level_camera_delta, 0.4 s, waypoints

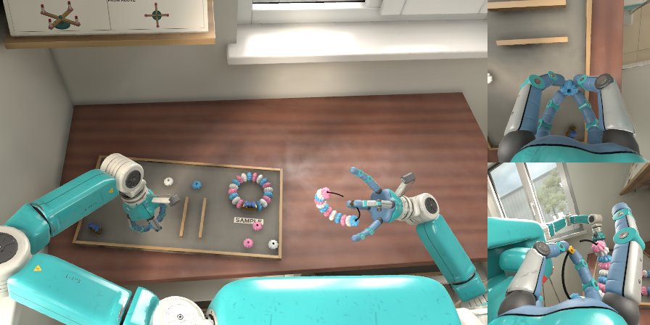R 285 855 490, -89 -42 -18, -46 81 37, 6, tips 0 -9 123, 76 0 122, 0 10 123, -76 0 122. L -188 1003 508, 19 98 -5, 61 -16 -78, 22, tips 0 18 123, 17 0 122, 0 -18 122, -18 0 123. Base. Camera 1080, 3 82 57, 100 -4 0

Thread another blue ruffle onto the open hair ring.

R500500500500500500494t500507496i499500500m500491496r501500500 L606441508488510462485t500496498i494500498m500505498r506500497 B500500500
